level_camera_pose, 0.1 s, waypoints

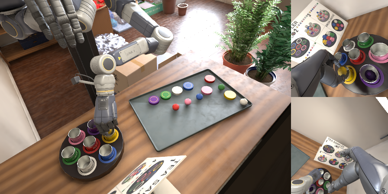R -174 155 363, 0 100 0, 49 0 -87, 96, tips 15 -12 123, 21 106 124, 4 106 125, -13 107 122, -28 104 102. L -186 541 358, 0 100 -4, 2 4 100, 14, tips 15 -26 124, 15 -65 125, 6 -45 62, -10 -42 56, -22 -41 51. Base. Camera 624, -5 73 69, 100 8 0
R456539341500600500549500413096t500500500i500500500m500500500r500500500l500500500 L454635339500600496502504600014t500500500i500500500m500500500r500500500l500500500 B500500500

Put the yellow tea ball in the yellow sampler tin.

R457539341500600500549500413096 L454637339500600497502503600000t500499500i500501500r501501500
